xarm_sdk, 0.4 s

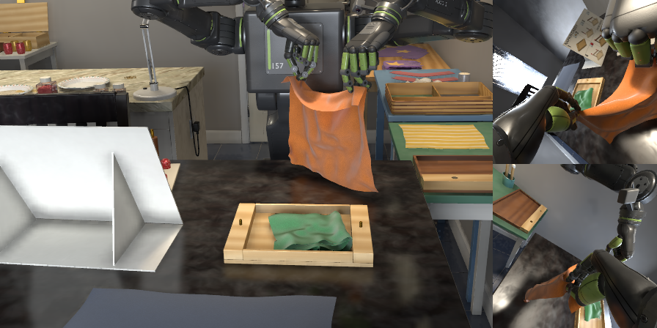R 414 45 1165, 12 0 -99, 19 98 2, 0, tips 18 35 123, 24 46 124, 5 40 121, -10 43 56, -22 42 51. L 534 173 1168, 13 0 -99, -72 69 -10, 0, tips 17 -56 120, 24 -65 125, 4 -32 117, -10 -43 56, -22 -42 51. Base. Camera 1834 127 1482, -92 -15 -35, -14 99 -4
right.set_servo_cartesian([413.9, 45.0, 1164.9, 178.6, 6.7, 168.6])
right.set_gripper_position(0)
right.move_thumb(17.6, 34.6, 122.7)
right.move_index(23.8, 46.3, 124.3)
right.move_middle(5.2, 39.8, 121.3)
right.move_ring(-10.1, 42.7, 56.0)
right.move_little(-21.7, 41.7, 51.1)
left.set_servo_cartesian([534.1, 172.6, 1168.3, -174.4, 5.1, -133.5])
left.set_gripper_position(0)
left.move_thumb(17.4, -55.6, 119.7)
left.move_index(23.6, -64.6, 124.8)
left.move_middle(4.0, -32.4, 116.5)
left.move_ring(-9.9, -42.5, 56.1)
left.move_little(-21.6, -41.7, 51.3)
base.move(0.0, 0.0, 0.0)

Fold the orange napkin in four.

right.set_servo_cartesian([473.6, 33.7, 1207.6, 179.7, 12.9, 178.6])
right.set_gripper_position(1)
right.move_thumb(19.3, 62.0, 109.9)
right.move_index(18.1, 31.2, 116.6)
right.move_middle(4.1, 31.1, 115.4)
right.move_ring(-10.5, 42.3, 56.4)
right.move_little(-21.3, 41.5, 51.3)
left.set_servo_cartesian([554.0, 187.3, 1211.9, -168.5, 7.1, -120.9])
left.move_thumb(19.1, -74.4, 107.8)
left.move_index(21.4, -49.9, 120.0)
left.move_middle(4.3, -31.9, 116.3)
left.move_ring(-10.0, -42.1, 56.3)
left.move_little(-20.8, -40.9, 51.2)
base.move(0.1, 0.0, 0.0)
